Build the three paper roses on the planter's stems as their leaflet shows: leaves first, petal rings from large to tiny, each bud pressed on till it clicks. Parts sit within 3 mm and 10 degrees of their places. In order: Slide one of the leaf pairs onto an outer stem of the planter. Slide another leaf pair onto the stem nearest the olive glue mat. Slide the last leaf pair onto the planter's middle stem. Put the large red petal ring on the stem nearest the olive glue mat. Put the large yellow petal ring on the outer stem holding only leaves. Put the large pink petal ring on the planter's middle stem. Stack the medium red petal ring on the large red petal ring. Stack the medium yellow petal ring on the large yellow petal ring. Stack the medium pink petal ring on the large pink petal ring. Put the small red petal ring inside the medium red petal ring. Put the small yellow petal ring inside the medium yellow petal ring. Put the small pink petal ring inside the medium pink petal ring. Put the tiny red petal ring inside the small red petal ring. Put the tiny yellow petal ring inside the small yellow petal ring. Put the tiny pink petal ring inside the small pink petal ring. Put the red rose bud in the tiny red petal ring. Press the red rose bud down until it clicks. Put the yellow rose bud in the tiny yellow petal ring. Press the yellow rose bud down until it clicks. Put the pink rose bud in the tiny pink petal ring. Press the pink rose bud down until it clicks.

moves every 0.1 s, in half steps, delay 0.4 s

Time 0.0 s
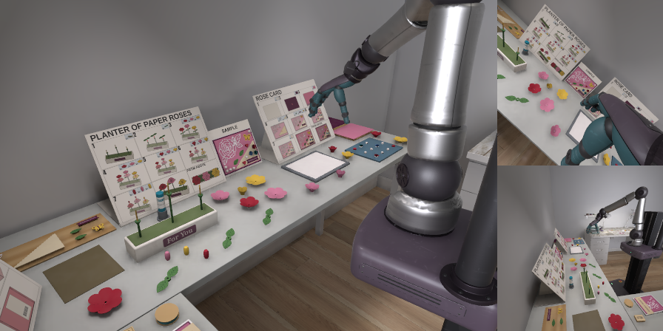C526 R562589508500600500421500562096t515488623i521606624m504606625r487607622l472604602e590499415

hold
Rm500498500
Ri498500500m500481499r500489501l500498501
Ri496500500m500456485r500458494l502476507
Ri495500500m502444462r502436467l506446496
Rm502457456r503447447l507438468
Ri498500500m502481467r502476454l504461454
Rr501496475l502487462
Rm500499493l500501484
Rt500501500i499499500m500500496r500500496l501500495
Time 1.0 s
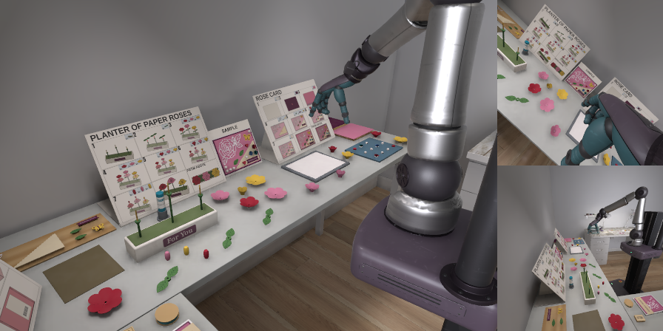C526 R562589508500600500421500562077t515488623i517605624m505554601r488552605l476565606e590499415

R494508495500504500500t500511501i499489501l501500497
R485520490500512500500t500512501
R469540485500524500500t500514499i500485496l500500499
R456558477500536500500t500512494i500487489
R447574472500544500500t500513486i501486483
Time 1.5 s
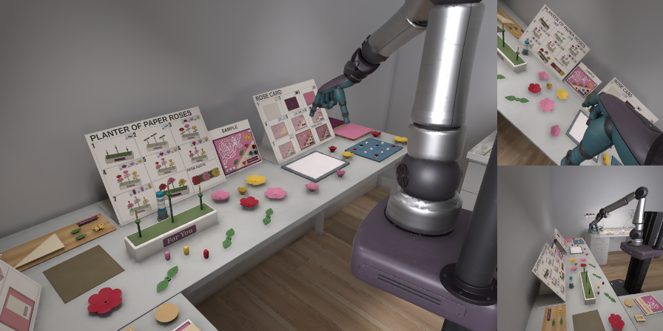C526 R562589509500600500421500562070t515489623i515604624m506544575r490540567l479539561e590499415

R441582469500548500500t500511484i501489486
R433592465502542500500t501510488i502490493
R426600462502534500500t501512494i501490498
R418608457502522500500t501510498i500495500
R416612455t501504499i501495500
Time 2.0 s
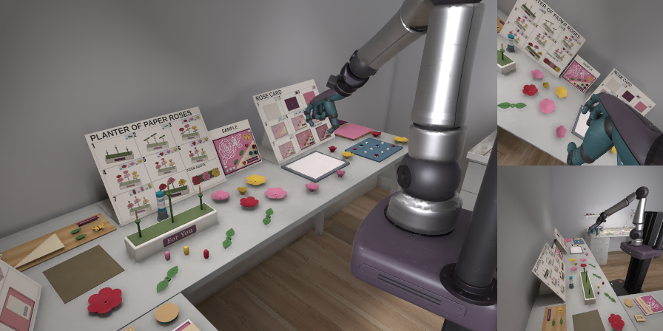C526 R554599505500600499435501576036t515511615i515580612m506544575r490540566l479539560e589499414

R417614451502496500500
R419616449502480500500t500499500i500498500
R423610449500466500500
R429602454500458502500t500503500
R434588459500454502500t500501500i500498500m500500499
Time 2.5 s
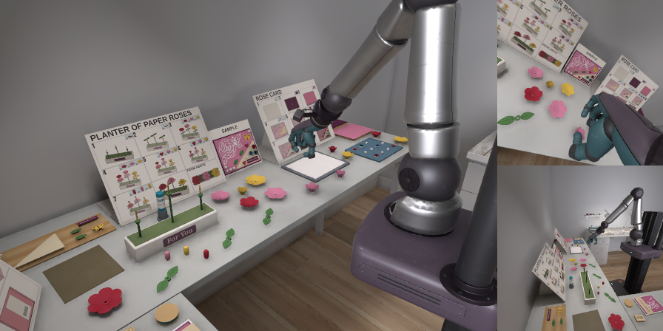C526 R539619498500600500451500587018t517524606i517569608m506544575r490540566l478539560e583501422

R439578465500450504500t500504499i501495499m500500498r500500498l500500498
R445570470500450504500t500501500i500498500m500500499r501500500l501500500
R451566472500452502500t500501500i500501500m500500501r500500501
R458556475500458502500
R468544480500466502500m500500501
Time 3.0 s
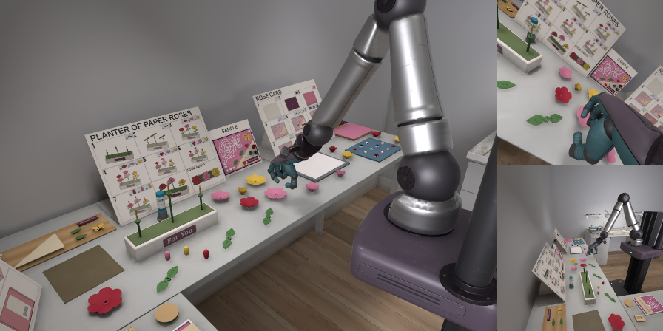C526 R524640489501600500431501573016t517525606i517567608m506544574r490540566l478539560e578509446

R479530486500478502500
hold
hold
hold
hold
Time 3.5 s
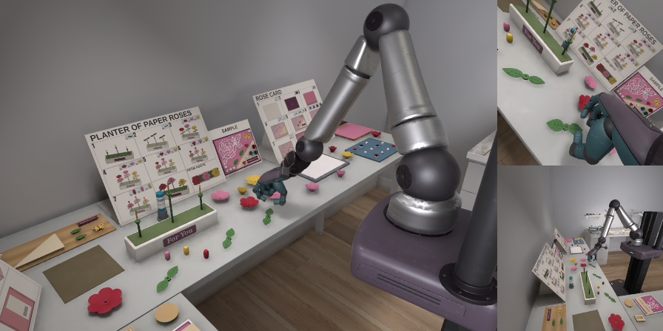C526 R516652485500600500414500551014t517526606i517567608m506544574r490540566l479539560e580521464

hold
hold
hold
R502498498
hold
hold
R502498500
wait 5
R502520498
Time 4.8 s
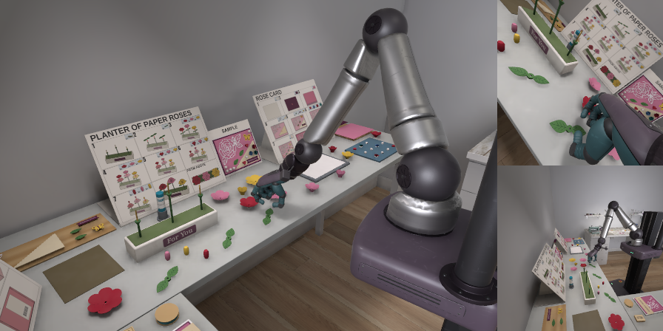C526 R514654484500600500412500547014t517526606i517567608m506544574r490540566l479539560e581524467

R502540498
R500552498
R500548500500498500500
R500532498
R502518498
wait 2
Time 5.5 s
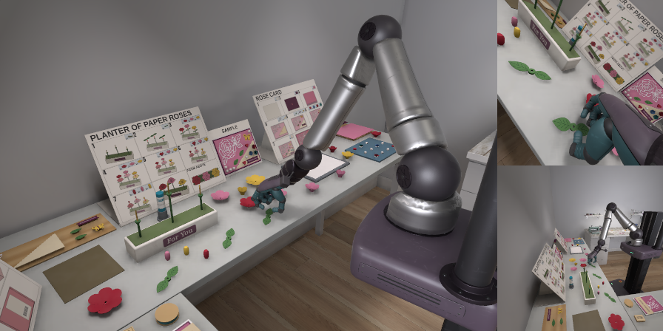C526 R514659484500600500412500547014t517526606i517567608m506544574r490540566l479539560e579527470

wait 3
R500502500
R500506500
R500508500
R502508498
R502508498
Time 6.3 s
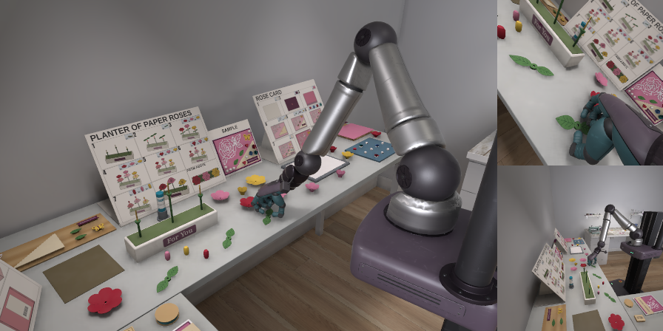C526 R514663484500600500411500546014t517526606i517567608m506544574r490540566l479539560e578531473

R502508498
R500508500
R500508500
R500510498
R502498498
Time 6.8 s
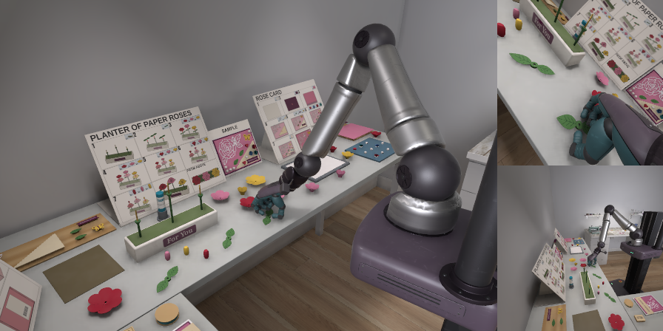C526 R514664484500600500411500546014t517526606i517567608m506544574r490540566l479539560e578533474

hold
Ri499501502
Rt501500501i499502502
hold
hold
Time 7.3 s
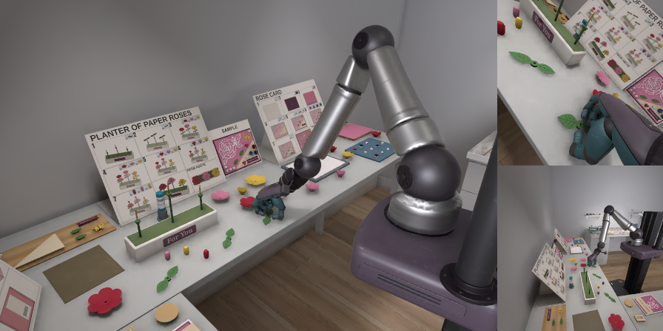C526 R514665484500600500411500546014t517526606i518567607m506544574r490540566l479539560e577533475

R500498500t500505500i500495501
R500496502i501495500
Rt500505499i501495500
Ri501494499
Ri500495500
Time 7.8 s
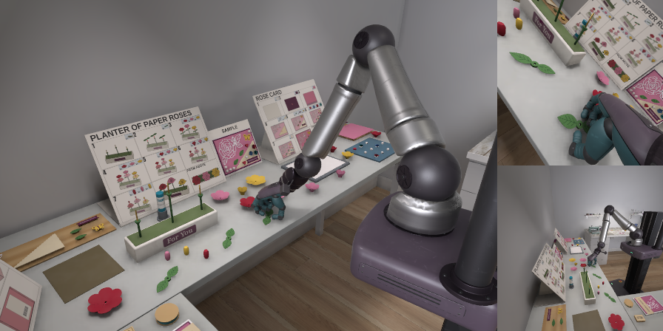C526 R514665484500600500411500546014t518526607i517567608m506544574r490540566l479539560e578533474

Rt500499500i500495500
Rt500496500i501495500
Ri501495500
Ri501495499
Rt500500501
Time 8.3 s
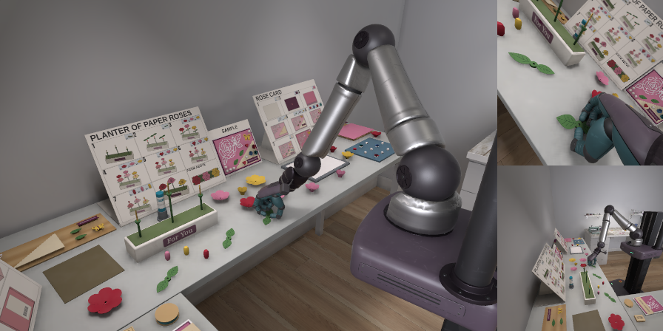C526 R514664484500600500411500546005t518532606i518559608m506544574r490540566l479539560e578533474

Rt500503499m500500499r500500499l500500499
Rt500504499i500499499m500500497r500500497l500500497
Rt500505498i500498498
Rm500500497r500500497
Rt500502498m500500497r500500497l500500497
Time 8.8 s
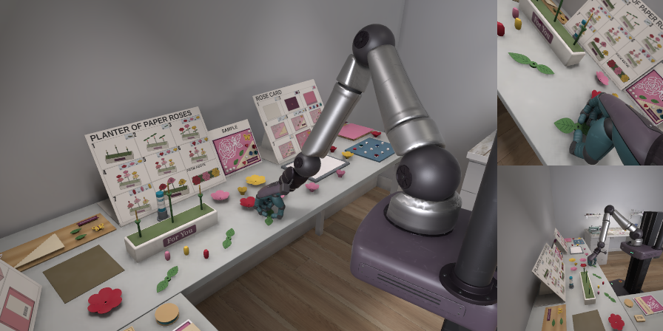C526 R514664484500600500411500546006t518528607i519554608m506544574r490540566l479539560e578533474

Rm500500497
hold
R500496498t500502499m500500497r500501498l500501499
R502480498
R502458498
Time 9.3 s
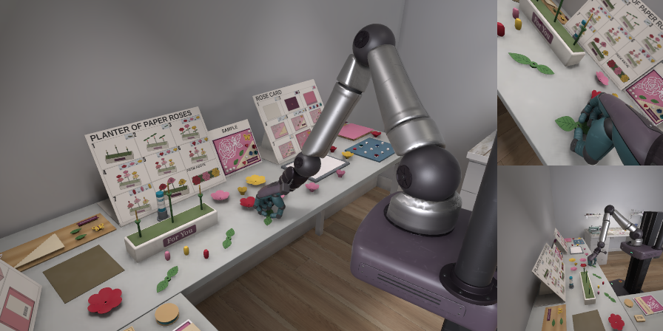C526 R514664484500600500411500546004t518531606i519556608m506544570r490540562l479539556e578533474

R502424500
R500394500
R492370497
R481360494
R457362491500502500500
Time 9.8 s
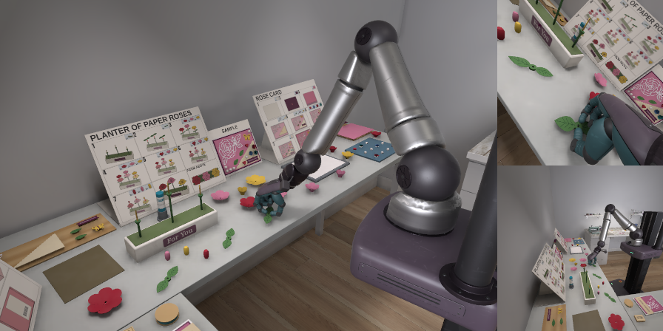C526 R514661484500600500411500546004t518531607i519556608m506544566r490541560l478540554e578531472

R435368489
R415376487500502500500
R405380484500502500500
R399384483500504502500
R393392482500506502500
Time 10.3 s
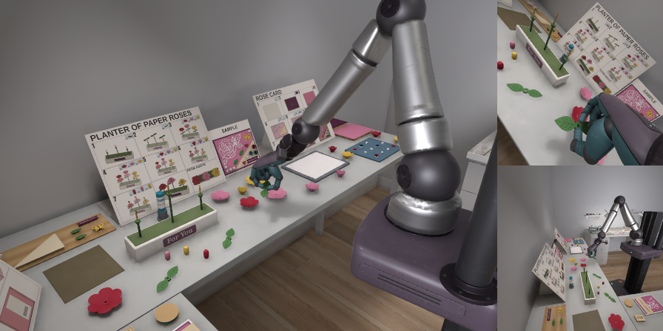C526 R511636484500600500412500547004t518531607i519556608m506544566r490541560l478540554e583514454

R381412481500508502500
R369436480502508502500
R359464479502510502500
R361494479502512502500
R393538482
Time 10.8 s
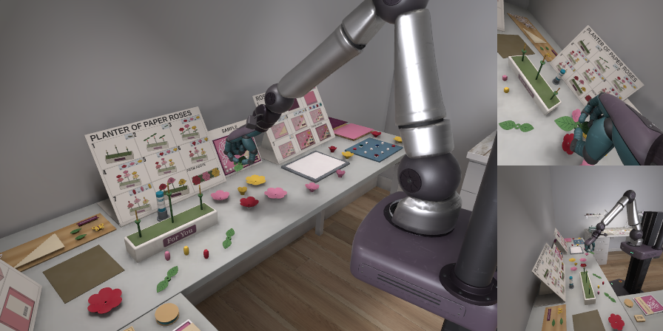C526 R491613481500600500413500549004t518531607i519556608m506544566r490541560l478540554e574505435

R431572488
R468582495
R488572499
R498546500
hold
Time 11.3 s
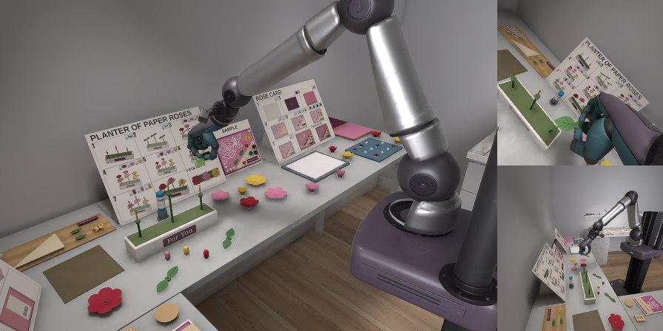C526 R467609478499600500416499554004t518531607i519556608m506544566r490541560l478540554e556509429

hold
hold
R504500500500502500500
hold
hold
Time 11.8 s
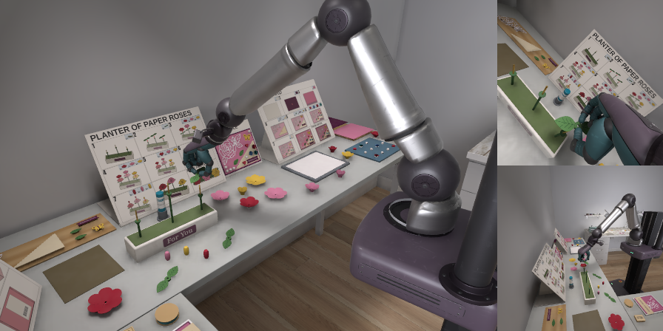C526 R462622478499600501416498555004t518531607i519556608m506544566r490541560l478540554e547514430

hold
hold
hold
hold
hold
hold
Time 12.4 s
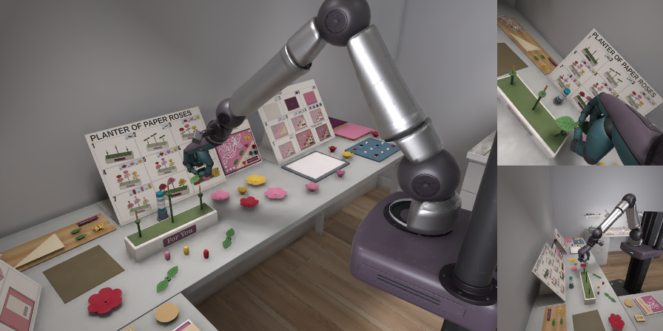C526 R463622478499600501417499556004t518531607i519556608m506544566r490541560l478540554e547514430

R504512500496496502500
R504524500494494501500
R504530500492494501500
R504528500
R502522500496498502500
R502518500
R502516500
R502514500
R502518500
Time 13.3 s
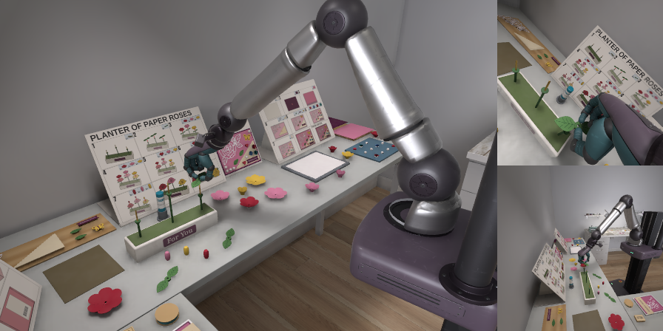C526 R463626478498600497415500553004t518531607i519556608m506544566r490541560l478540554e547516435

R504522500
R504528500
R504532498
R502532498
R502530500
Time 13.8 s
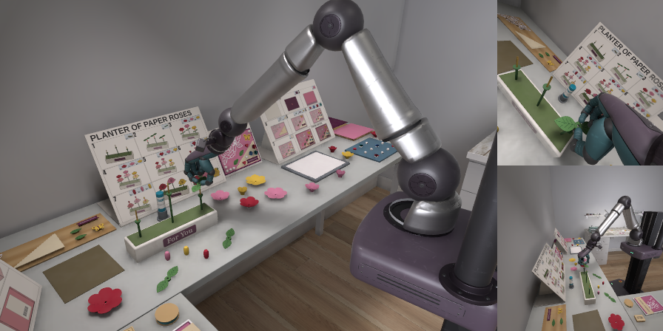C526 R463630478498600496415500553004t518531607i519556608m506544566r490541560l478540554e546518437

R502522500
hold
hold
hold
hold
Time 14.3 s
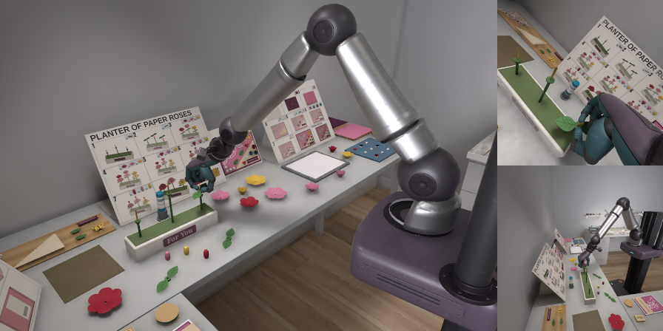C526 R463636478498600496415500553004t518531607i519556608m506544566r490541560l478540554e543520439

Rt499501499i500498500
Rt499500500i500499500
Rt500497501i500502500
Rt500495501i499505499
Rt500492501i499512499m500500502r500500502l500500501
Rt500498499i499510500m500499503r500499503l500500502
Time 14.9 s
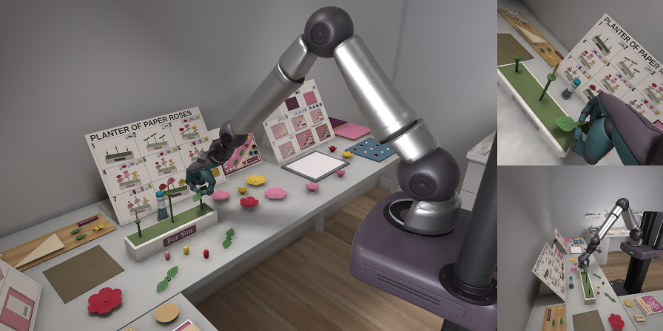C526 R463638478498600496415500553004t518531607i519556608m506544566r490541560l478540554e542521439

Ri499506500m500500506r500498503l500500503
Rm500500505r500499503
Rm500500504
Rm500500502r500500502l500500502
Rr500500502
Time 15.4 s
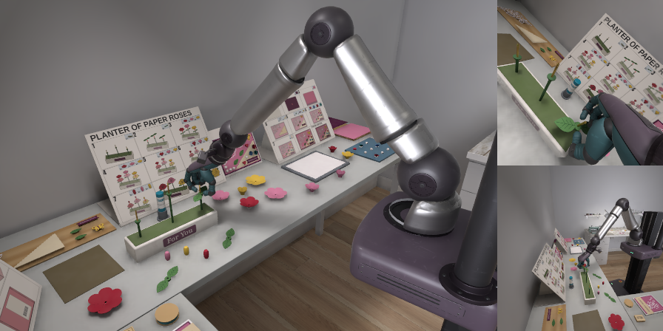C526 R463638478498600496415500553015t517524608i518566607m506543568r490540561l478540555e542521439

hold
Rm500500501r500501501l501499501
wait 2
R502474500
R502448500
R502410500
R502382498
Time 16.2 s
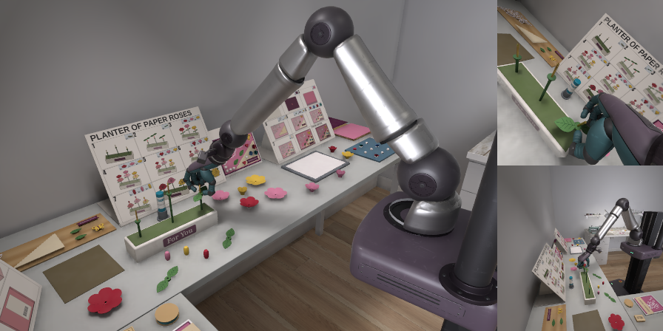C526 R463638478498600496415500553014t518526607i517567608m506543574r490540566l479539559e542521439

R507364495500498500500
R515362488500494498500
R538392468502482498500
R558436446502468498500
R569502435502462498500
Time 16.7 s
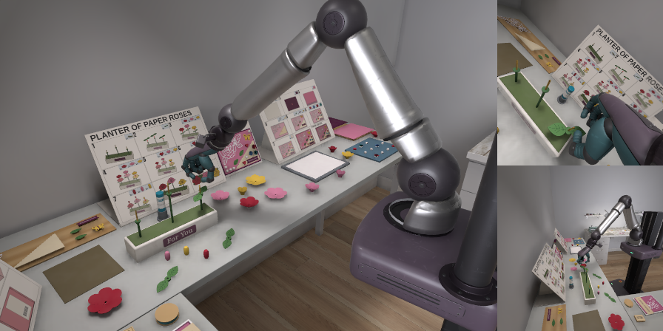C526 R463624478498600496415500553014t518526607i517567608m506543574r490540566l479539559e547516436

R569558437502462498500
R556604448502470498500
R545626457502476500500
R538638462502480500500
R536640466502480500500
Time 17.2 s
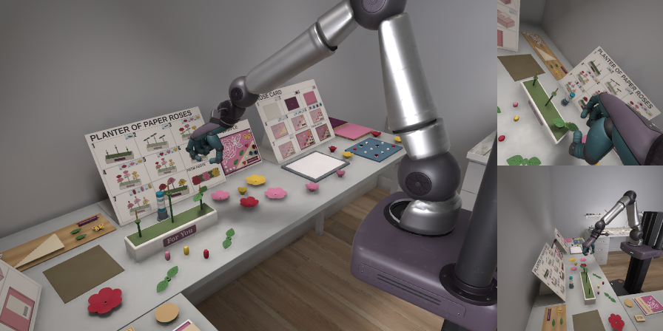C526 R471610469499600498408500539014t518526607i517567608m506543574r490540566l479539559e563507432

R536638468502482500500
R533630471502484500500
R527606475500486500500
R522580482500490500500
R513548487
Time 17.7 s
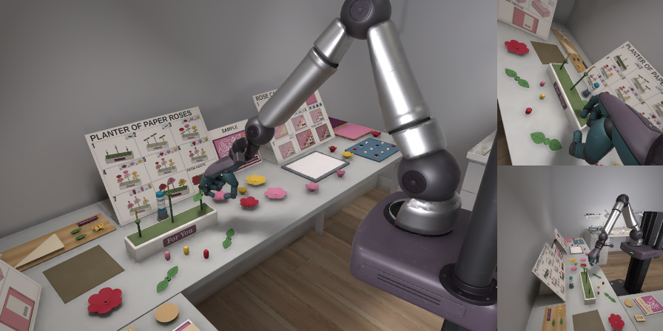C526 R479635461500600499403500523014t518526607i517567608m506543574r490540566l479539559e561513444

hold
hold
hold
hold
R502518500
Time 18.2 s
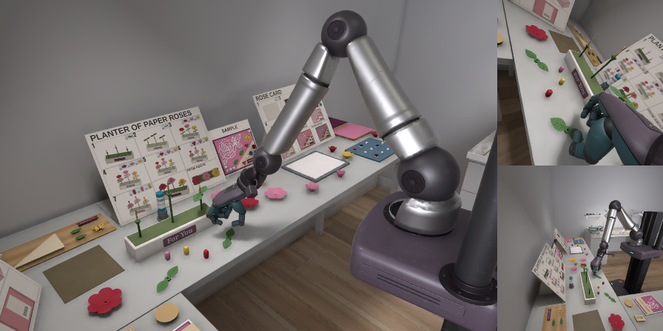C526 R483653457501600500401501516014t518526607i517567608m506543574r490540566l479539559e554524456

R502536500
R502546500
R502544500
R502536500
R502528500
R502520500
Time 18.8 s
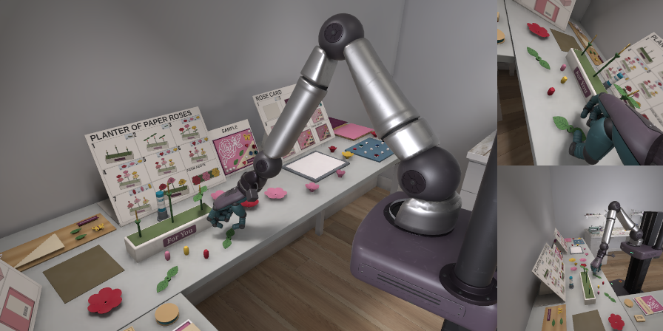C526 R484656457501600500401501515014t518526607i517567608m506543574r490540566l479539559e552526457

hold
hold
hold
hold
R502498498t500505500i501495500
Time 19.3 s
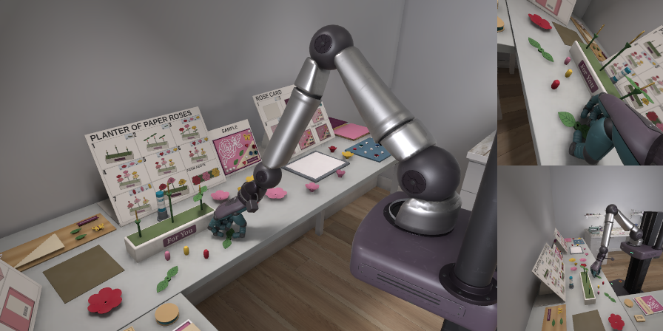C526 R484663457501600500401501515014t518526607i517567608m506543574r490540566l479539559e549532460

hold
Ri501495500
Ri500495500
Rt500501500i500495500
Rt500498500i501495500
Rt500496500i501495500
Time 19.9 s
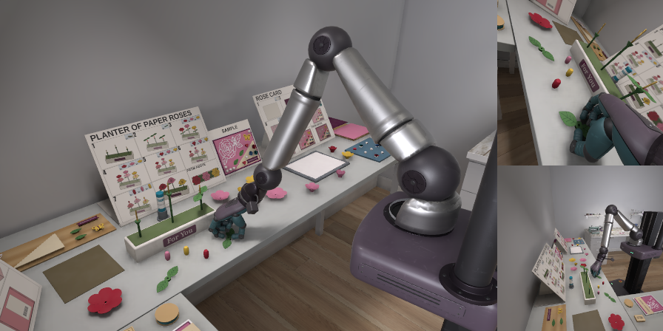C526 R484664457501600500401501515008t518530607i518563608m506543574r490540566l479539559e548532461

Ri501495500
Ri500495500
Rt500501500i500499500
Rt500504499i500498499m500500499r500500499l500500499
Rt500505498i500498498m500500497r500500497l500500497
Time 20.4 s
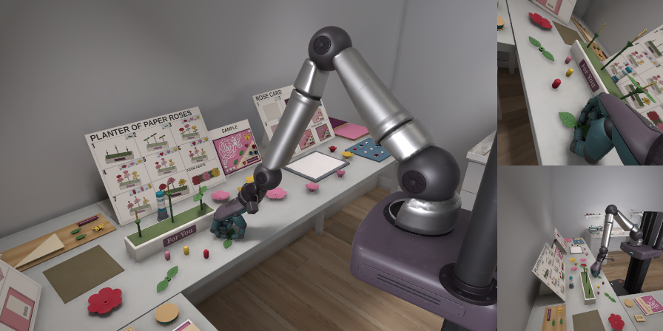C526 R484664457501600500401501515005t518529607i519556608m506543574r490540566l479539559e548532461

Ri500496497
Rm500500497r500500497
Rm500500497r500500497l501501498
Rm500500497l501501498
hold
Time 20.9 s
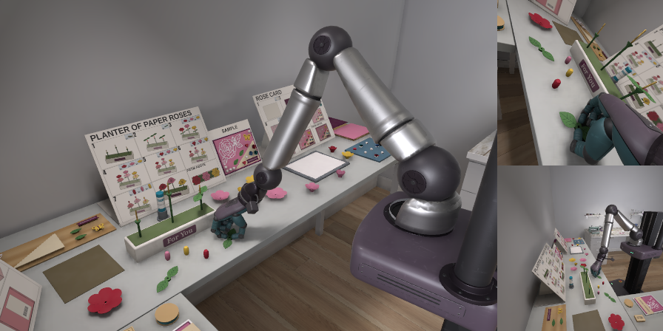C526 R484664457501600500401501515005t518530607i518556609m506543573r490540564l479539558e548532460

Rm500500497r500501498l500501498
hold
R502490500
R502472500
R502442500
R502410500
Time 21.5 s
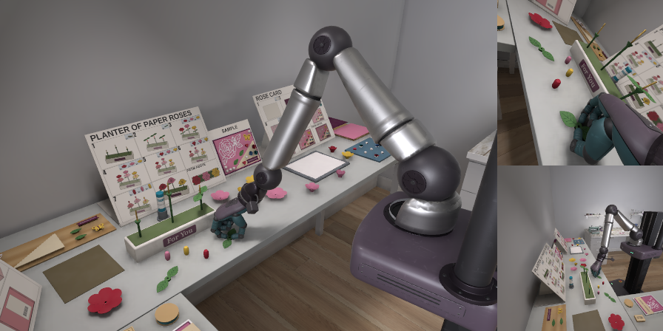C526 R484664457501600500401501515005t518530607i518556609m506543567r491540560l479541554e548532461

R502382500
R500364500
R502356500
R502352498
R498350498
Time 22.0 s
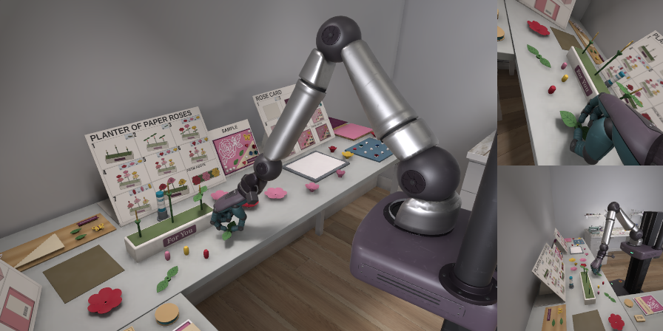C526 R484655457500600500401500516004t518530607i518556609m507543566r491541559l479541553e552527458

R492350497
R471364491500498500500
R435388483
R402420475500496500500
R376448470
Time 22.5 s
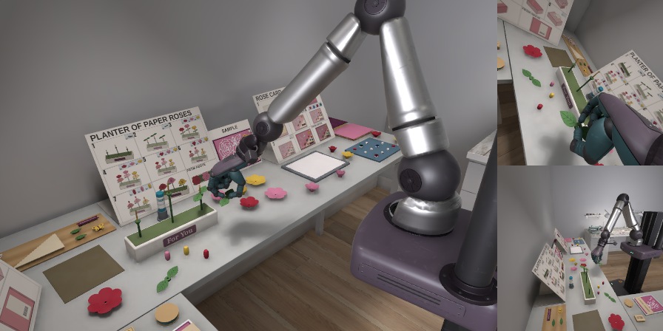C526 R483626457500600500401500516004t518530607i518556609m507543566r491541559l479541553e568511445

R365470467500498502500
R359484466t498502498i501495497m500501500r499501500
R357492466
R357496466
R357502466502502502500
